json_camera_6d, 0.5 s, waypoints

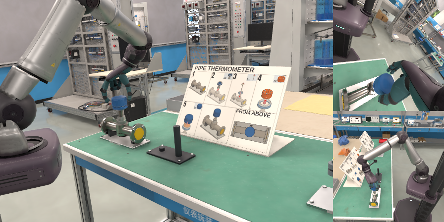R -187 -50 1184, 8 96 27, -100 6 8, 72, tips 15 3 125, 24 91 126, 7 91 125, -10 41 66, -21 39 59. Base. Camera 1214, -8 -96 -26
{"arm": {"position": [-0.187, -0.050, 1.184], "rotation": [-0.057, 0.275, -0.960, -0.995, 0.062, 0.077], "gripper": 0.072, "thumb": [0.015, 0.003, 0.125], "index": [0.024, 0.091, 0.126], "middle": [0.007, 0.091, 0.125], "ring": [-0.010, 0.041, 0.066], "little": [-0.021, 0.039, 0.059]}, "base": [0.000, 0.000, 0.000]}

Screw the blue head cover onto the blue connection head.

{"arm": {"position": [-0.186, -0.049, 1.183], "rotation": [0.896, 0.042, -0.443, -0.438, 0.261, -0.860], "gripper": 0.065, "thumb": [0.015, 0.007, 0.125], "index": [0.024, 0.089, 0.125], "middle": [0.007, 0.087, 0.125], "ring": [-0.010, 0.041, 0.066], "little": [-0.021, 0.039, 0.059]}, "base": [0.000, 0.000, 0.000]}
